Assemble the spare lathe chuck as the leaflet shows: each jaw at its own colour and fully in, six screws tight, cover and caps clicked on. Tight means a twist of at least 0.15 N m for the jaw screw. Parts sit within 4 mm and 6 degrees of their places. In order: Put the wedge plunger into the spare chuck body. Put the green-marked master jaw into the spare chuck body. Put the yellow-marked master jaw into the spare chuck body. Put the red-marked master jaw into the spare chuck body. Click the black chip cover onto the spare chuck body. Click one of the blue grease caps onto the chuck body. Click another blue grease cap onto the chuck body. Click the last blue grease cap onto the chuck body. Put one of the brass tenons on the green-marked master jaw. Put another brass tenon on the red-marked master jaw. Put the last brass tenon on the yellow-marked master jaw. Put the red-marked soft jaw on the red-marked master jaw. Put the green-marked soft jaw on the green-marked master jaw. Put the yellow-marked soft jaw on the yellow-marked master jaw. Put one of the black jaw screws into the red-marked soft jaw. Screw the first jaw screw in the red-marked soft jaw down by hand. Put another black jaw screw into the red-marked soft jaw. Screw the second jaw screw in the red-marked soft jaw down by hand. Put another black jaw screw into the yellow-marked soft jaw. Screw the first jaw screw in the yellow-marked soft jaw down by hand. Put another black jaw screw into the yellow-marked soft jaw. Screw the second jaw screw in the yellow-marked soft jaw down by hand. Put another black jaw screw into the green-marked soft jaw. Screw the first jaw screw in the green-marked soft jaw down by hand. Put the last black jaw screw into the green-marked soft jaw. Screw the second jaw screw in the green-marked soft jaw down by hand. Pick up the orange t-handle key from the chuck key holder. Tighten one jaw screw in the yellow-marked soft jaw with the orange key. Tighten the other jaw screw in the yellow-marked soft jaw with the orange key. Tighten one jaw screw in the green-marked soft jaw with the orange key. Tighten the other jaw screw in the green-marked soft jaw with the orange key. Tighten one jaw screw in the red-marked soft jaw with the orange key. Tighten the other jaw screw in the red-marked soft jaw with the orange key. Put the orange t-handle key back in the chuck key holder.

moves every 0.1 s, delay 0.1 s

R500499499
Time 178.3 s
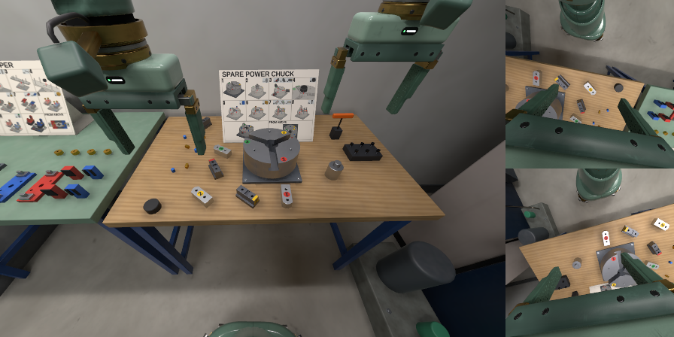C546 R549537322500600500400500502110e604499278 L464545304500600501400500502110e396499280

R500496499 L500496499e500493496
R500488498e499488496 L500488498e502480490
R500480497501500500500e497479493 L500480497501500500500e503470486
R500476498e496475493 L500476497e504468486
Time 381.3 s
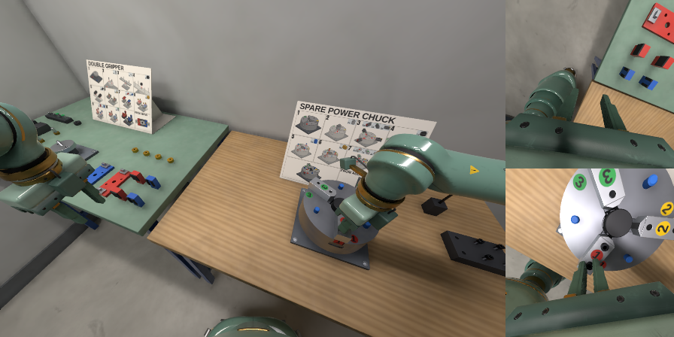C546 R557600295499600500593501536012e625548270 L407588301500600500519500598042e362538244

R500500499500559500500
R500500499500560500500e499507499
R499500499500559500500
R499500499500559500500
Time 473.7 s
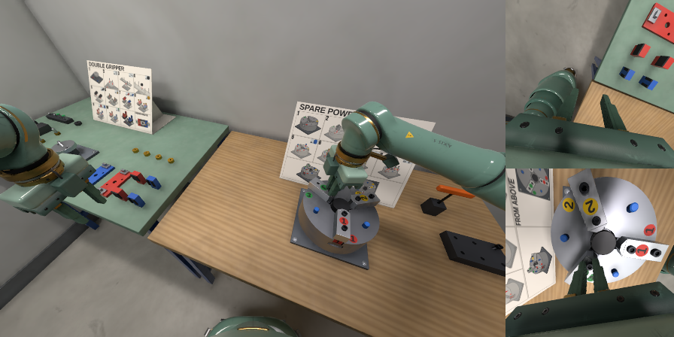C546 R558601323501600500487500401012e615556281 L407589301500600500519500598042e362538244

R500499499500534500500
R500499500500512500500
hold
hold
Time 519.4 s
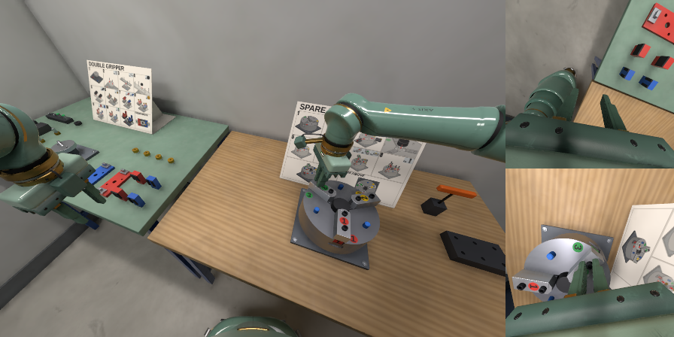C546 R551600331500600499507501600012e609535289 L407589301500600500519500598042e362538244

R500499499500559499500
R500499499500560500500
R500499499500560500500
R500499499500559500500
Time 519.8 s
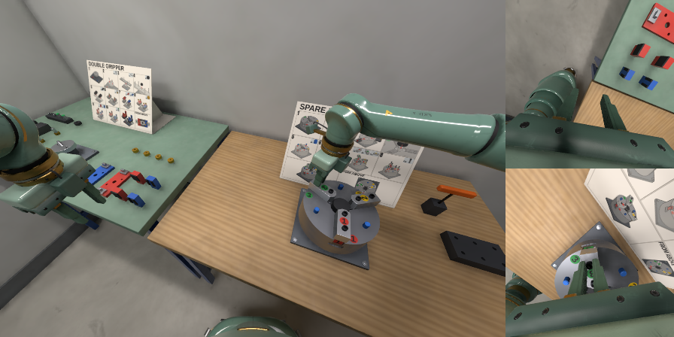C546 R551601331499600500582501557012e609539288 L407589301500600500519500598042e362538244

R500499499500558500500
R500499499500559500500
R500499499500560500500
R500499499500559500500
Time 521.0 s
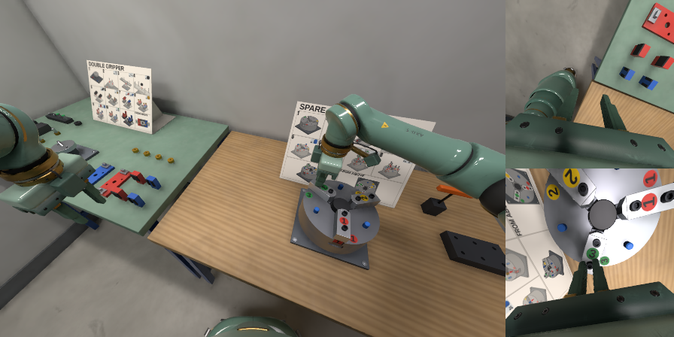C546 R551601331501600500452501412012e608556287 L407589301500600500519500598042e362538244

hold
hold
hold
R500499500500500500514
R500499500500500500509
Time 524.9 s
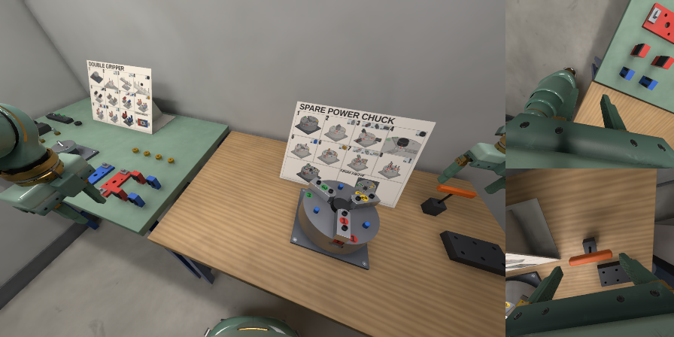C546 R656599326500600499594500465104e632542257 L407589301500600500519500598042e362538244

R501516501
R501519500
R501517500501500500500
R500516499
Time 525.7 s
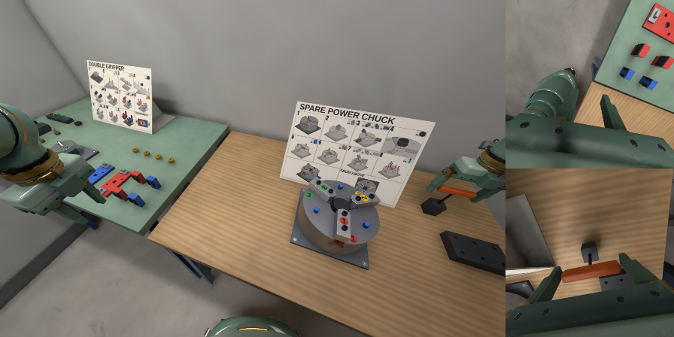C546 R656612326500600500594500465104e632547258 L407589301500600500519500598042e362538244

hold
hold
R500500500500500500474
R500500500
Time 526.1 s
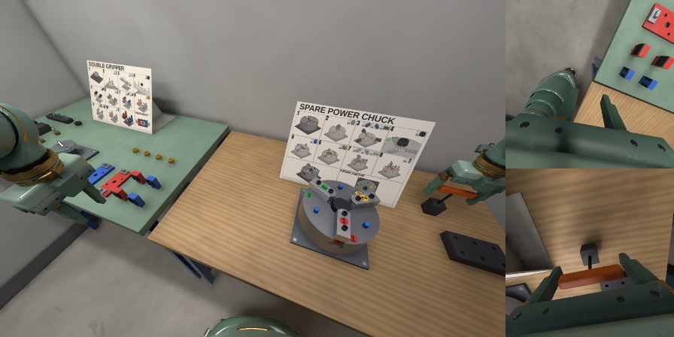C546 R656614326500600500594500465104e632548258 L407589301500600500519500598042e362538244

hold
hold
hold
hold
hold
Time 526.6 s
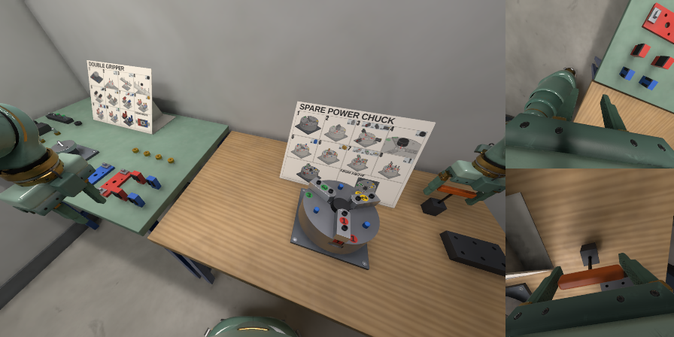C546 R656614326500600500594500465089e631548259 L407589301500600500519500598042e362538244

hold
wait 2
R500485500
R500469500500500499500
R500456500
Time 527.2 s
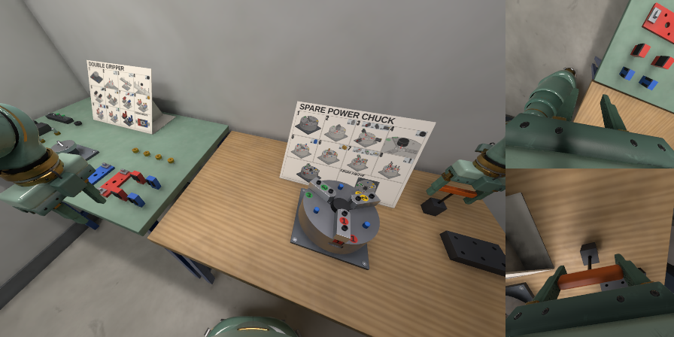C546 R656612326500600500594500465089e632547258 L407589301500600500519500598042e362538244

R497451499500497500500
R483459498500483500500
R467471496499467500500
R455480495499455500500
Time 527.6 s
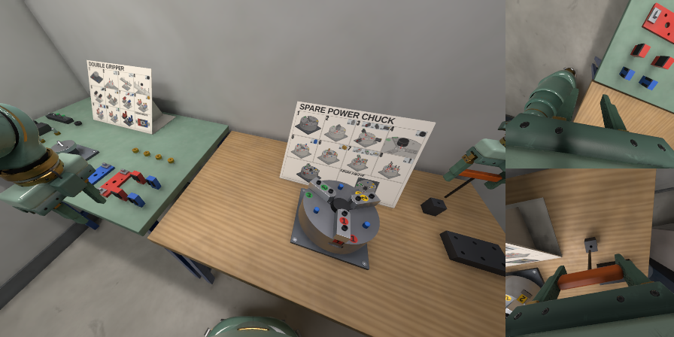C546 R653594326501600501597500475089e633541255 L407589301500600500519500598042e362538244

R450486494499449501500
R448488494499447501500
R448489494499447501500
R447488494499446501500
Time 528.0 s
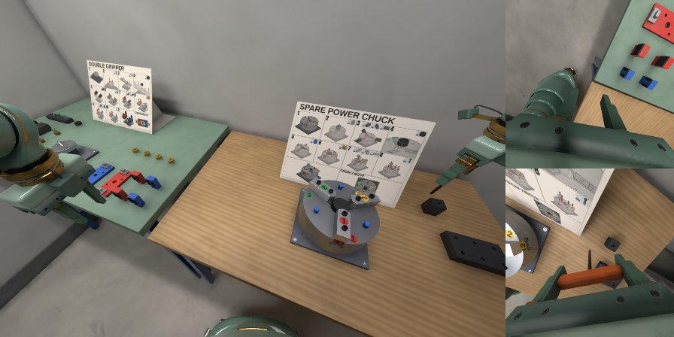C546 R633586324501600501589498546089e635539251 L407589301500600500519500598042e362538244

R447488494499445501500
R447488494499446501500e497491509
R448489494499447501500
R448488494499446501500
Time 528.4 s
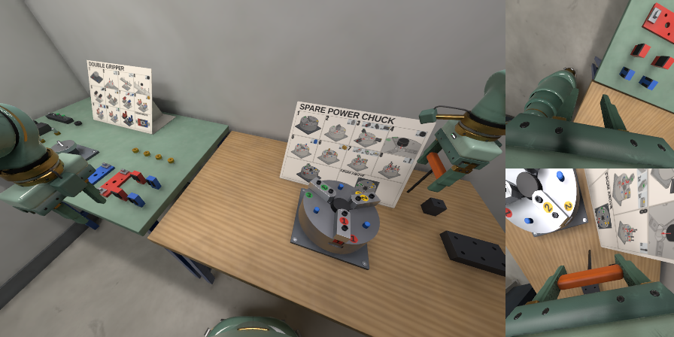C546 R610581321501600501528499596089e634536253 L407589301500600500519500598042e362538244

R449490494499448501500
R460494495499459501500
R473499496500472501500
R486501498500485501500
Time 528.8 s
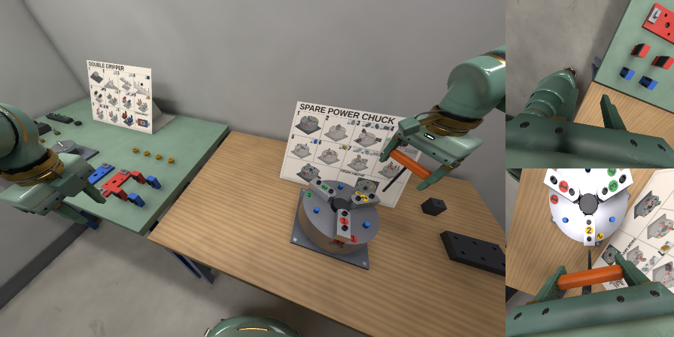C546 R591578319500600500458500591089e631533260 L407589301500600500519500598042e362538244

R495500499
hold
hold
R497501498
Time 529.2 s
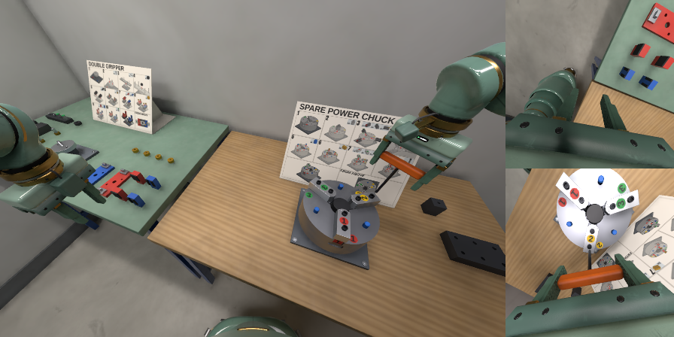C546 R587578319499600500446499584089e630533261 L407588301500600500519500598042e362538244

R494502497
R495503498
R498504499
R500504499
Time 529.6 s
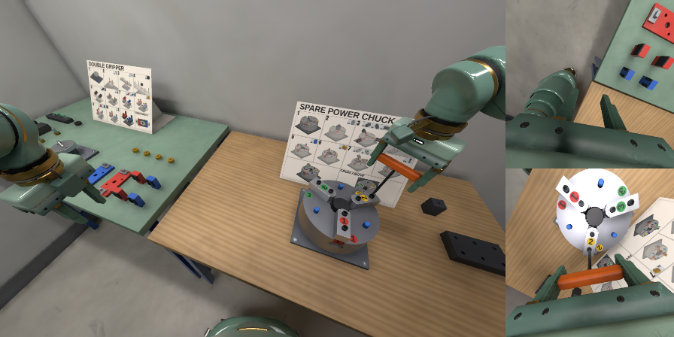C546 R585579318500600500446499584089e630533262 L407588301500600500519500598042e362538244

R501504499
R500503500
R500503500500503500500
R500502500500518500500
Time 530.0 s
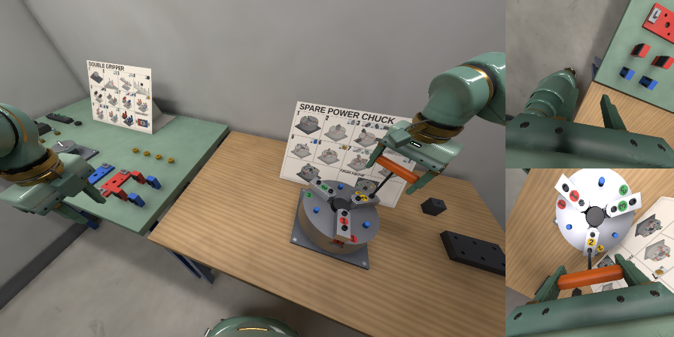C546 R585581318500600500446500584089e630534262 L407588301500600500519500598042e362538244

R500502500500535501500
R500503500500543501500
R500503500500545500500
R499503500500545500500
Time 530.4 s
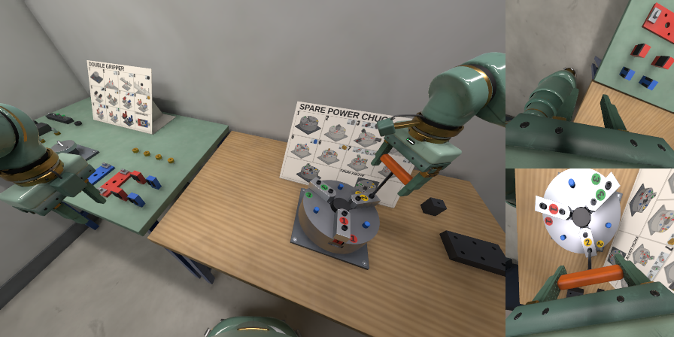C546 R585581318500600500495500600089e630535262 L407589301500600500519500598042e362538244

R500503500501544500500
R500503500501542501500
R500502500500541501500
R500502500500541500500
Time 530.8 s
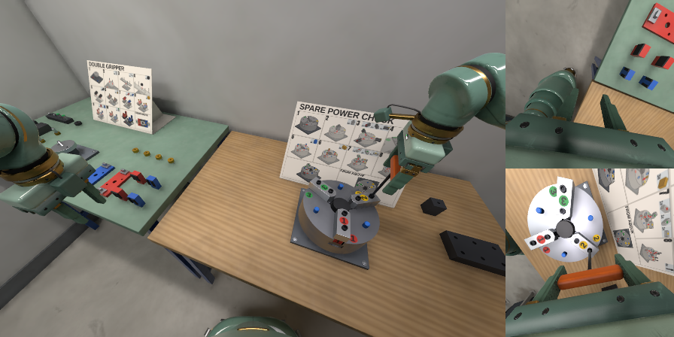C546 R585581318500600501556499583089e630537262 L407589301500600500519500598042e362538244

R500502500500540500500
R500502500501540500500
R500502500500540500500
R500502500500540500500
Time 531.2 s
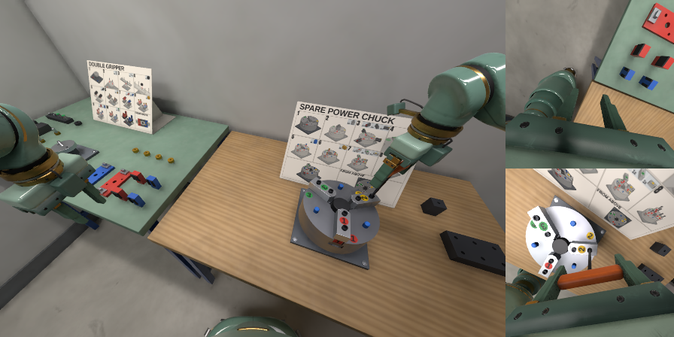C546 R585581318501600501593499537089e630539263 L407588301500600500519500598042e362538244

R500502500500541500500
R500502500500540500500
R500500500501539500500
R500500500501539500500
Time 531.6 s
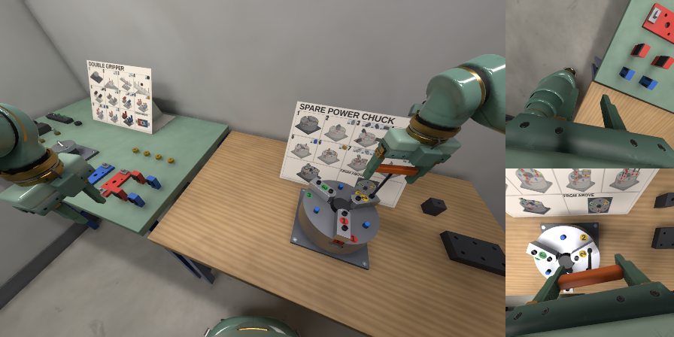C546 R585581318501600500597499477089e630541263 L407588301500600500519500598042e362538244

R500500500500538500500
R500500500500492500500
hold
hold
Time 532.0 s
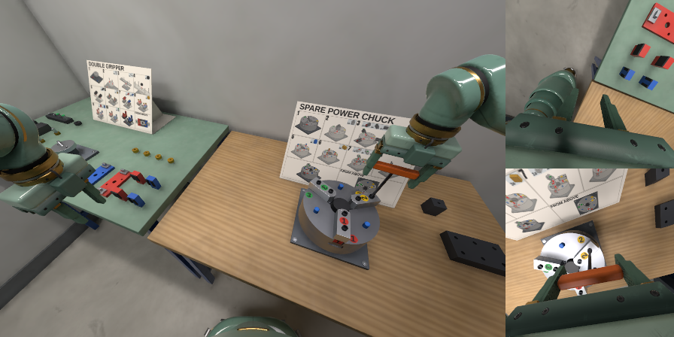C546 R585582318501600500593499462089e630542264 L407588301500600500519500598042e362538244

hold
hold
R500499500500506500500
R500499500501513500500
R500499500501515500500
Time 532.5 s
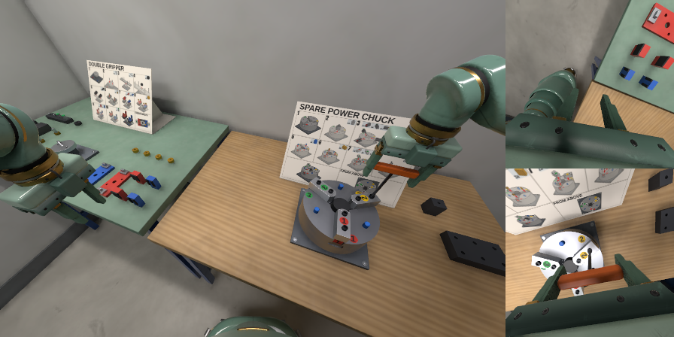C546 R585581318501600500592499460089e630542263 L407588301500600500519500598042e362538244

R500499500500515500500
R500499500500515500500
R500500500500515500500
R500500500501510500500
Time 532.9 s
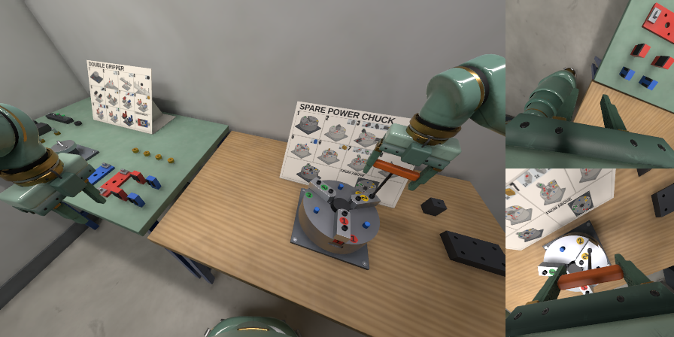C546 R585581318501600500581499441089e629542264 L407588301500600500519500598042e362538244

R500500500501505500500
hold
hold
R500500500500496500500
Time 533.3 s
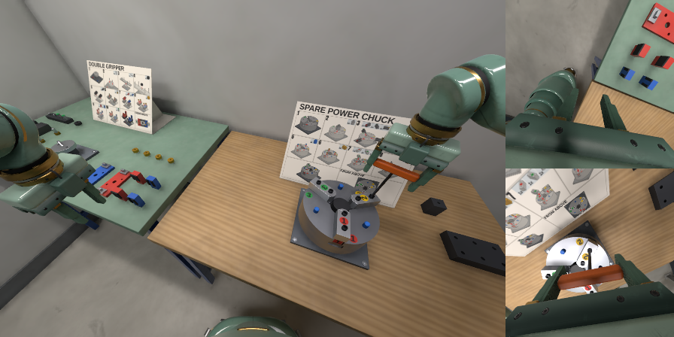C546 R585581318501600500576500435089e630543264 L407588301500600500519500598042e362538244

R500498500500490500500
R499490500500486499500
R498482500501482499500
R496486500501467500500
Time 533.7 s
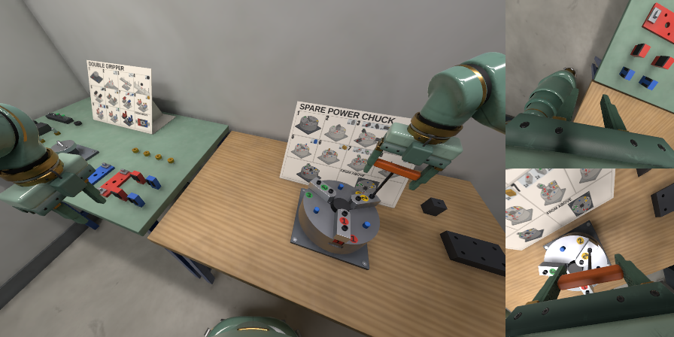C546 R585581318501600500582499443089e629541264 L407588301500600500519500598042e362538244

R495494499500452500500
R495499499499446500500
R494501499500445500500
R494501499500446501500
